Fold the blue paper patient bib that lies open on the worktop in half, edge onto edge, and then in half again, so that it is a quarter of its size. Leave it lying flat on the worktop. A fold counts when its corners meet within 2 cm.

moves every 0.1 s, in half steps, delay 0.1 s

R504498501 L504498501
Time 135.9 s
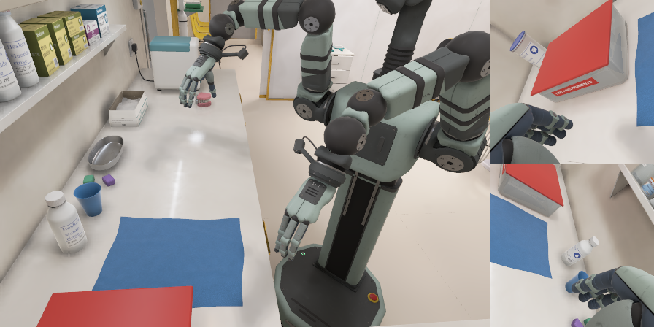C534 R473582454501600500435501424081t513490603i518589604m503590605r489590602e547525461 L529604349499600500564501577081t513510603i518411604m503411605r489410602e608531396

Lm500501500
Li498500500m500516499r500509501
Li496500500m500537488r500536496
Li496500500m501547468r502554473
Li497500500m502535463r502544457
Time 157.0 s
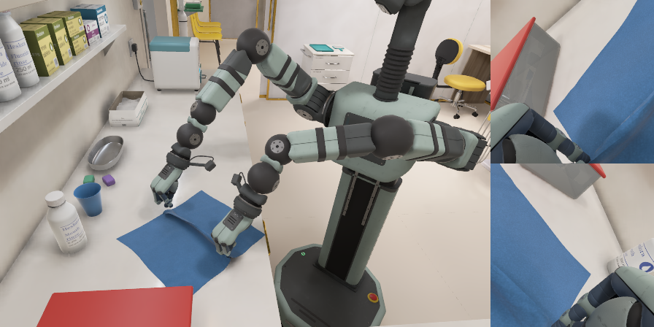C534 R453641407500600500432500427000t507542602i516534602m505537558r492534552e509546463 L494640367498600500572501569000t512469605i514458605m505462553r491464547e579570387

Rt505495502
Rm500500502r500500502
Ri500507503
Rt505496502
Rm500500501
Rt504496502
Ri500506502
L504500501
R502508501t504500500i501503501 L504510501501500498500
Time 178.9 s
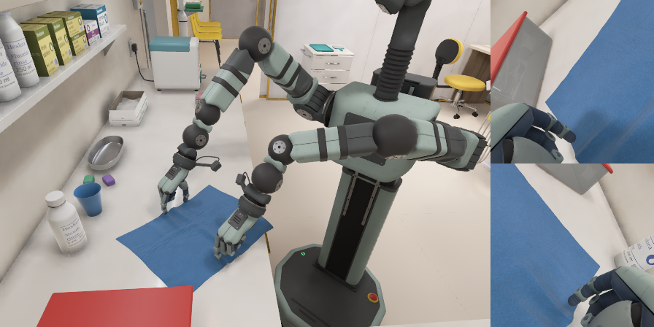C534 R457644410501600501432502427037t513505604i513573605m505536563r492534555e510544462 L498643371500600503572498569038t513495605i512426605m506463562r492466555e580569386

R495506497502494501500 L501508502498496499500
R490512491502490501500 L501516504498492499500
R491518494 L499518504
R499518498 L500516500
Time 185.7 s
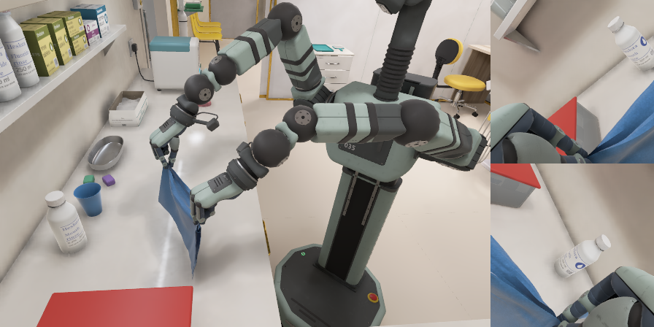C534 R457607407499600500412499453000t513533606i514544606m506538553r492536547e529530464 L482606357475597494588525541000t512463605i514453606m506462553r492464547e585561383

R523506500493528519500e529498475 L472508482481524524500
R529514501493524519500 L482516489488522515500
R538526506496518515500 L502526494498518499500
R545534508498512508500 L522530502504512485500
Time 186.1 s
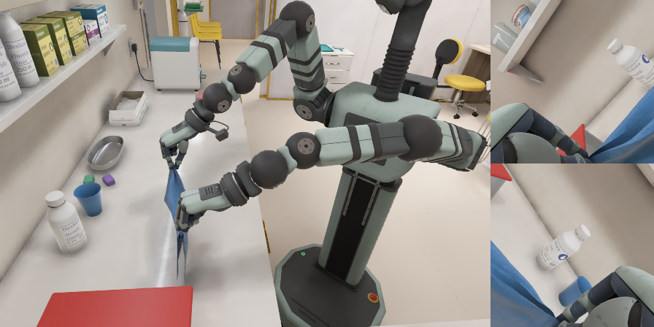C534 R461608407487599496405487472000t513533606i514544606m506538553r492536547e536529460 L475607353461591488589541521000t512463605i514453606m506462553r492464547e586566378

R551530511 L541528509509508475500
R557526513 L553522512510504472500
R562524514 L559520513507502473500
R562528514499500502500 L561526512504500485500
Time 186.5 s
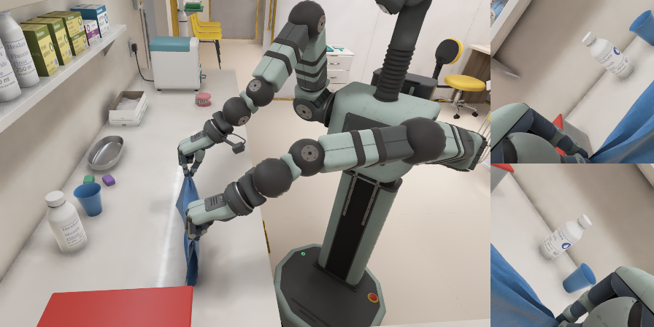C534 R470615409484599496404483477000t513533606i514544606m506538553r492536547e542528457 L482614354475597495595526517000t512463605i514453606m506462553r492464547e587565376

R559536512500500508500 L559536512502500501500
R557544511498500514500e522514462 L558546509499500510500
R555552510497500518500e508522455 L555552510498500516500e557508443
R553556512496500515500e493530448 L555552512497500518500
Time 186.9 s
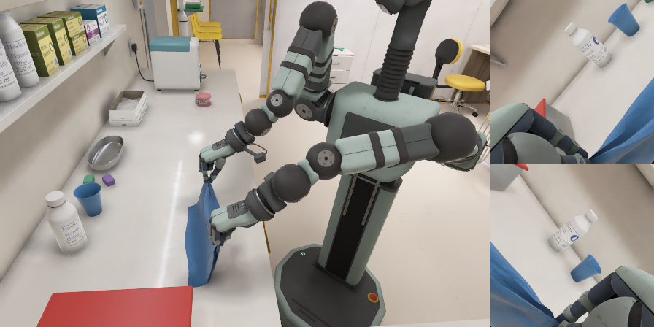C534 R482622412478597496405478477000t513533606i514544606m506538553r492536547e548528453 L494621357478597497596522517000t512463605i514453606m506462553r492464547e597561369

R553558512497500512500e488538443 L552554514498500514500
R551556511500502508500e484544442 L550554513499500510500
R549554511503504505500e481548445 L548554513
R545548510505504503500e484548450 L544548512499502502500
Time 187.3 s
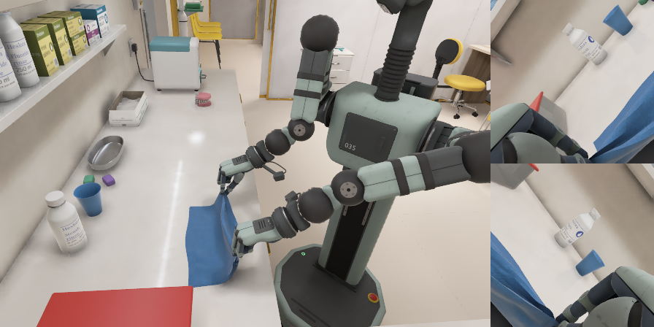C534 R492634414469595494408468478000t513533606i514544606m506538553r492536547e547535442 L504633359468595495593533517000t512463605i514453606m506462553r492464547e607564359

R541544511507504504500e489548454 L541544511
R537540510508506502500e491548456 L537540510499500502500
R533538507508506502500e496544462 L533536507
R526528505506504502500 L523526506
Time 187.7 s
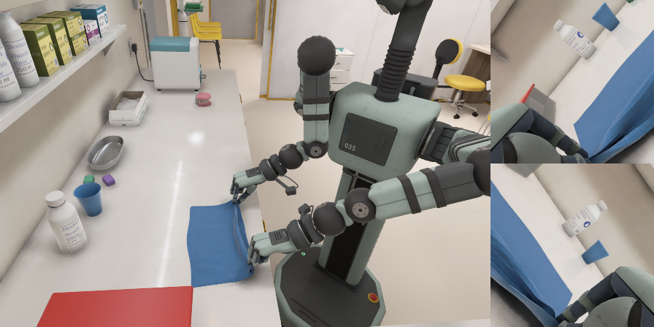C534 R501643415466594500408467479000t513533606i514544606m506538553r492536547e545544433 L513642361466594495593534516000t512463605i514453606m506462553r492464547e611568355

hold
hold
R501502504
hold
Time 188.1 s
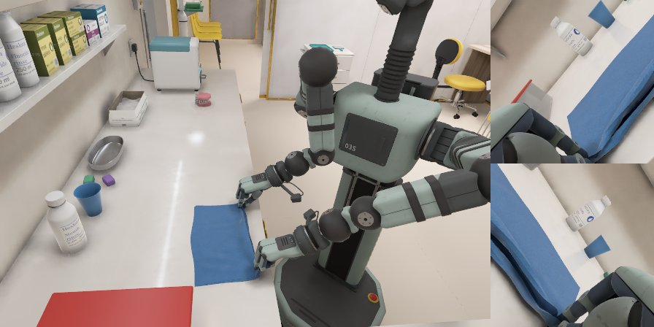C534 R504646416466594503408467480000t513533606i514545606m506538553r492536547e545548429 L516646361466594495592534516000t512463605i514453606m506462553r492464547e613569354

hold
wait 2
L497500503
hold
hold
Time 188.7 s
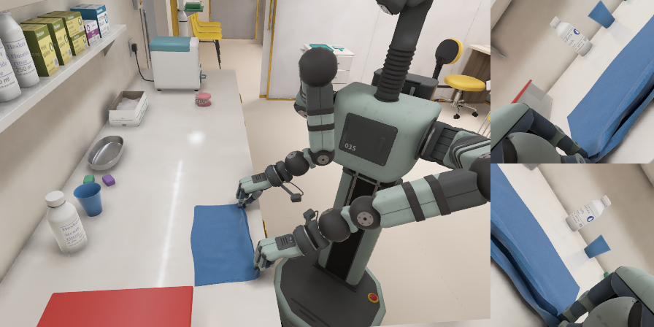C534 R504646416466594503408467480000t513533606i514545606m506538553r492536547e546548429 L516646361466594495593534516000t512463605i514453606m506462553r492464547e612569354

hold
R499500502t503530485i505472484 L499496502t504472486i506528485
Rt502514494i502487494m500499503r500499503 Lt502489495i502514494m500501503r500501503
R499498502t500490499i499512500m500498506r500498506 L499496504t501513500i500490499m500503505r500501504
R501496502t500480500i498523500m500500506r500499506 L501496502t501523500i499479499m500501508r500503506
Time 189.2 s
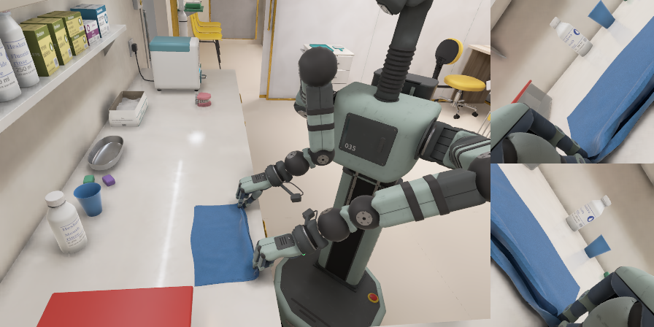C534 R504646416466594503408467480000t513533605i514545606m506537553r492536547e545548429 L515646361466594495593534516000t512463605i513453606m506462553r492464547e612569354

R501494502t500476499i499525499m500500504r500499505 L501494502t501528499i499477499r500502506
R501490502t500480499i500515499r500499504 L501490502t500518499i500486500r500500505
R498480501501496498500t500483498m500500503 L500476506499506498500t500507499i500496500m500500502
R491468502501492498500t500489499r500500501 L499462510499512496500
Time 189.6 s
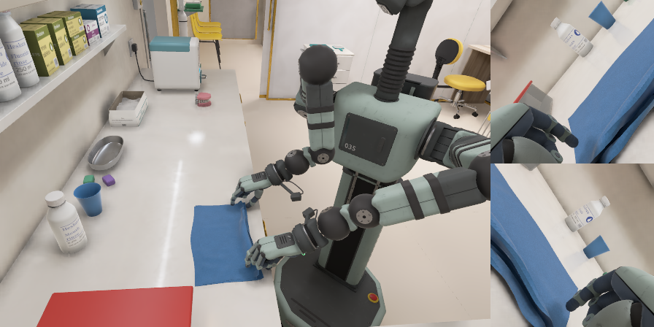C534 R504645416466594503408467480025t512515604i513568605m506537559r492534555e546547430 L515645362466594495592534516028t513488604i513432605m506463561r492467555e612569355

R482462504499482496500t500499500i500499500 L496460515499522496500
R475466502500474494500t500504501 L496470522500532494500
R471472501500468492500t500505501 L494478523498536491500
R469480500501466490500 L494482523498536491500
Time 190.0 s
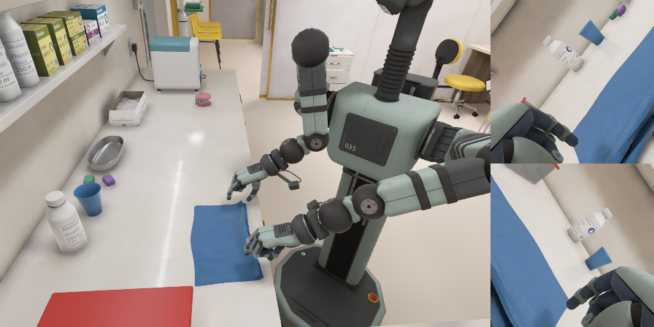C534 R501639416469595499410470469032t512507604i513568605m506537562r492534556e540539440 L515638364469595500595531502028t513489604i513432605m506464562r492466556e614564356

R468484502503466490500t500502500 L494486523498536493500
R468486502502466492500 L494488521498536493500
R471488501502466492500 L494490521498536491500
R471490499504468493500 L496490524498536491500
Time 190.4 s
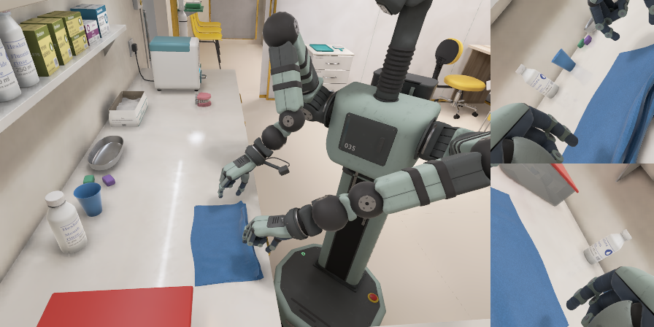C534 R494635415476597494418477448029t513511604i513567605m506537562r492534556e523535461 L513635369475597505594525477028t513489604i513432605m506464562r492466556e611563358

R469490498504466493500 L496492524498536493500
R469490498503466495500 L496494522495536495500
R469494500505466495500e448548594 L496494524495536495500
R471496501508466494500 L496494524496536493500
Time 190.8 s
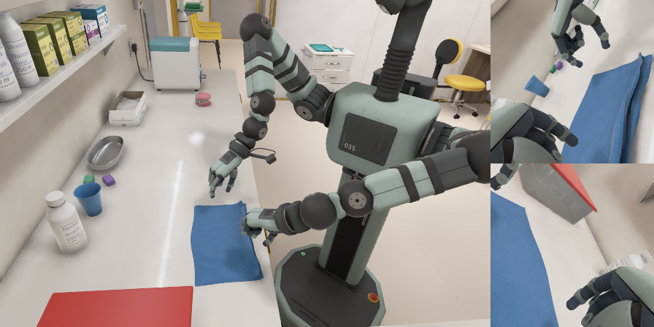C534 R488634414484598491431482429029t513511604i513567605m506537562r492534556e509541485 L512634374483598508586519452028t513489604i513432605m506464562r492466556e606563360

R471496499506464493500 L496496524496536493500
R470496496505464495500 L496498524493536494500
R470498496505466495500 L498500524493536496500
R470500496507466496500 L497502526495536497500
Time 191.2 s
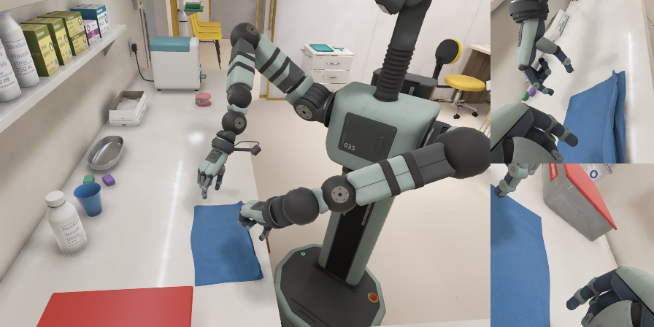C534 R482634414491599492451488414029t513511604i513567605m506537562r492534556e503549498 L511633379490599508571513431028t513489604i513432605m506464562r492466556e599565365

R469502498507466496500 L497506526495534497500
R468506498507466498500 L495508528493534496500
R468510498507466498500 L495510528493536496500
R468512496507466496500 L496514530493536496500
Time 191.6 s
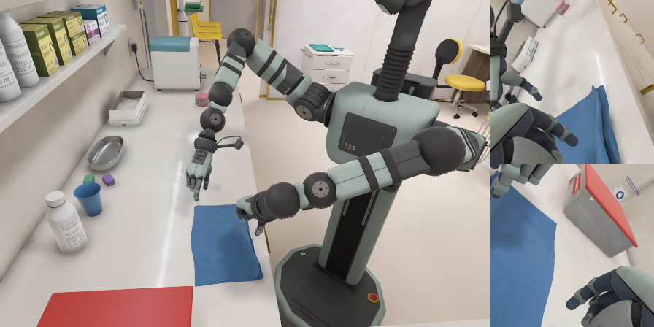C534 R475634413496600495473494404029t513511604i513567605m506537562r492534556e500553499 L509634384495600505551507414028t513489604i513432605m506464562r492466556e591568370

R468514496507466496500 L497518528492536498500
R470514494507468498500 L497516526492534498500
R482508497504480499500 L500510516494520498500
hold
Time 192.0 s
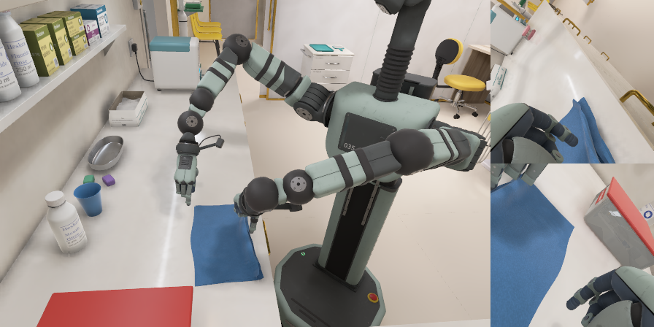C534 R467638413500600500497499400029t513511604i513567605m506537562r492534556e497556493 L508638390498600501528501404028t513489604i513432605m506464562r492466556e583573377

L506498502
hold
R507498498 L506500500500502500500
R516500477500496500500 L518508496500508500500
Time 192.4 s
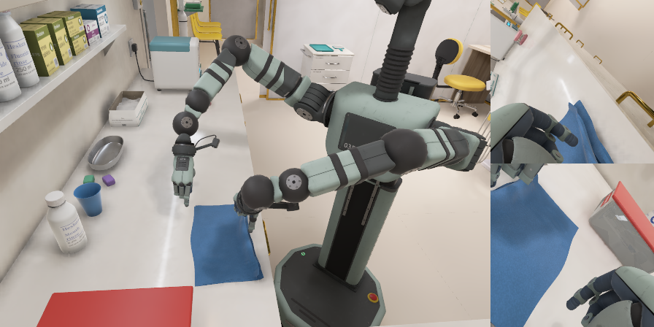C534 R467638413500600500500500400029t513511604i513567605m506537562r492534556e497556492 L508638390498600500525500403028t513489604i513432605m506464562r492466556e582574378

R532500457502492501500 L531516494498514499500
R542500445502490501500 L531522494498512499500
R544500441502490501500 L521524497
R544502441500488500500 L508520500
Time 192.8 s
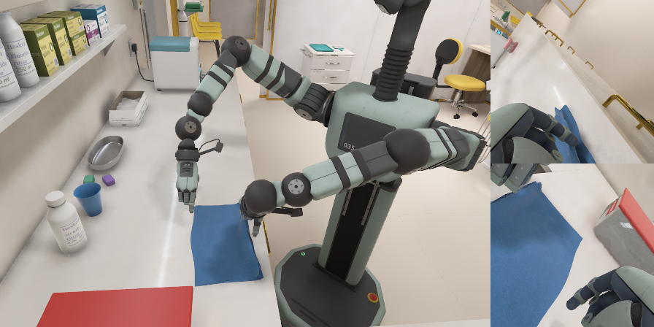C534 R471638405500600501504501400029t513511604i513567605m506537562r492534556e497556486 L512641389499600499518499402028t513489604i513432605m506464562r492466556e584573377

R543504441500490500500 L498514499
R540510444500490500500 L490508499
R536516450499492502500 L486502498
R529522460499494502500 L484498498
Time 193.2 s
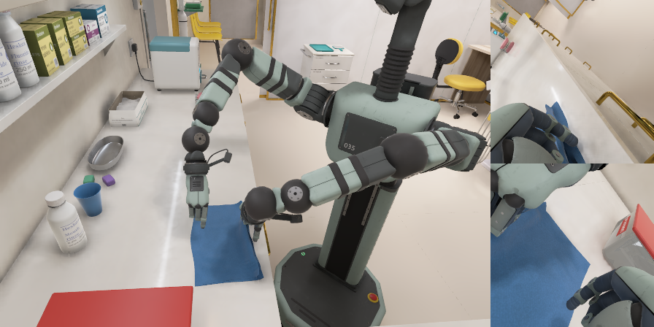C534 R479640393500600502512502401029t513511604i513567605m506537562r492534556e498556474 L511645389499600499517499402028t513489604i513432605m506464562r492466556e582576378

R519526474500496500500 L486500498
R512528487 L492504500
R505526497e490524491 L499508502
R502520501 L504510501
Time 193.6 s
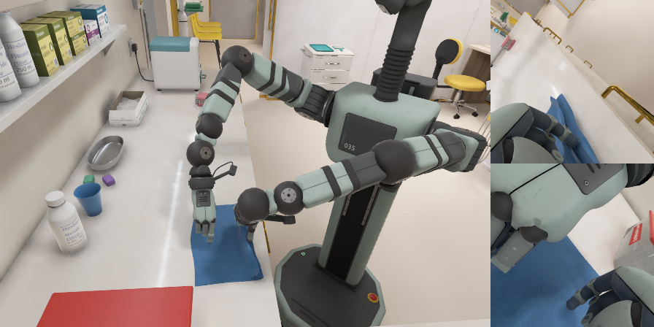C534 R483645387500600502515502401029t513511604i513567605m506537562r492534556e498559467 L508645388499600499517499401028t513489604i513432605m506464562r492466556e580581380

R503516503 L506510502
R504508501 L506506502
L504502499
Ri500501501
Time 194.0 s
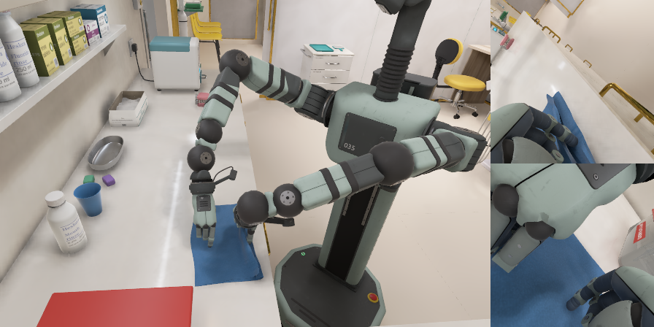C534 R483648387499600501515501401028t512511604i513567605m506537562r492534556e497561467 L508647389499600499517499402028t513489604i513432605m506464562r492466556e580582380

hold
Li500501500
Ri500502501 L504502501
L506504502
Ri500503500 L510504501
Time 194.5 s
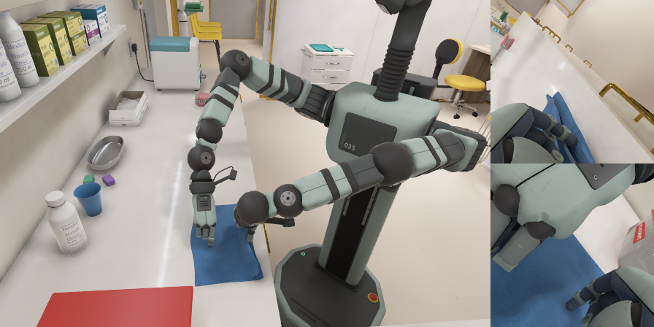C534 R484648387499600501515501401028t512511604i512566606m506537562r492534556e497561467 L508647389498600499517499401028t513489604i512432605m506464562r492466556e579582380

L514504502500500500500
L518504503
R501508502502500501500i500504500 L520504503
L522504502i501501500
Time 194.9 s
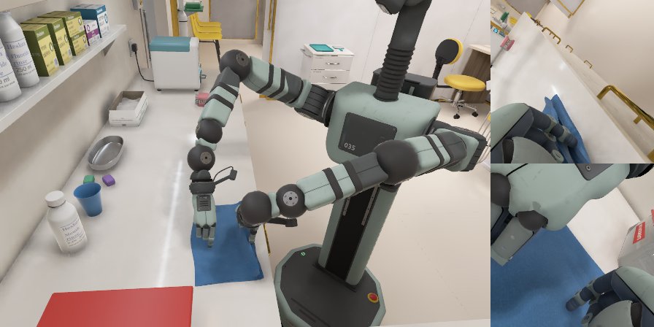C534 R484648387500600500515501401028t512511604i512566605m506537562r492534556e497561467 L510647389498600499517500402028t513489604i512432605m506464562r492466556e581580378

L522504502
L522504502i502501500
L522502502
L520502503
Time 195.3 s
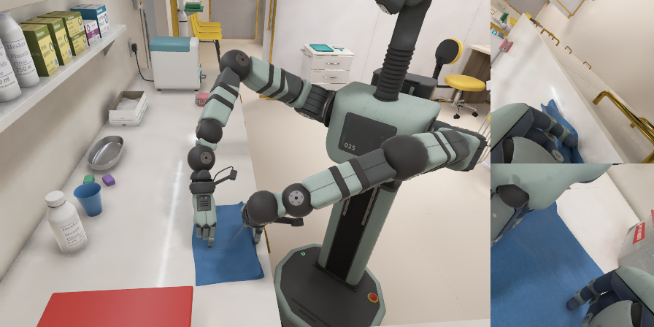C534 R484648387499600500515500401028t513511604i513567605m506537562r492534556e497561467 L513647390498600499518500402029t513489604i512432605m506464562r492466556e583576377

Rt499500501 L514498502i502501501
Ri500504500 L508488502
L504476501
L496468499i499499500
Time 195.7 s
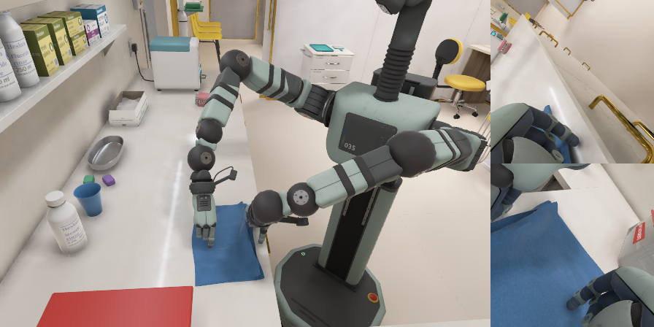C534 R484648386499600500515501401028t513511605i513568605m506537562r492534556e497561467 L516647390498600499517499402028t513489604i514433606m506464562r492466556e585573376

L488466499
R501508502 L480476499
Ri500501500 L477486500
Rt498499499 L485494500
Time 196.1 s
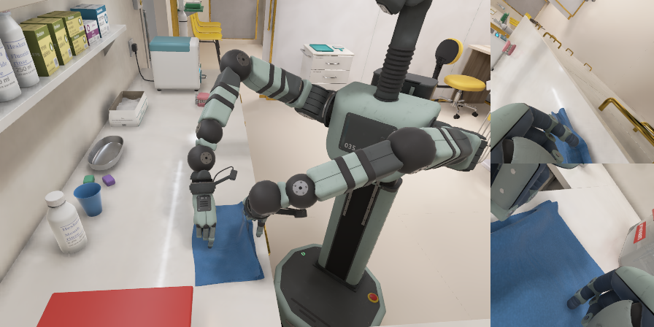C534 R484648386499600501515501401029t513511605i512569605m506537562r492534556e497561467 L513641390498600499517499402028t513489604i513432606m506464562r492466556e584572377

L496496499
hold
Ri501500501
hold
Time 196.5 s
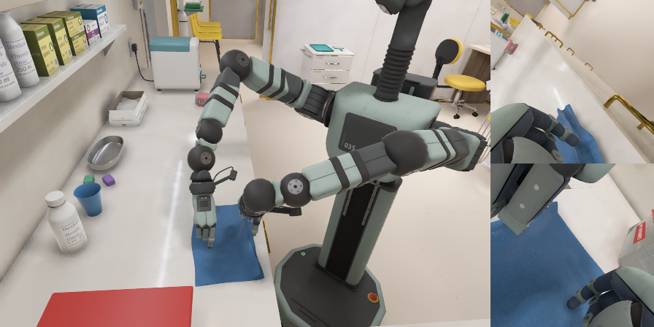C534 R484648386499600501515501401029t512511604i513569605m506537562r492534556e497561467 L511640390498600499517499401028t513489604i513432606m506464562r492466556e582574378

hold
Rt500500501 L504500499
Rt501500501 L505500497
Rt501500500
Ri499500500
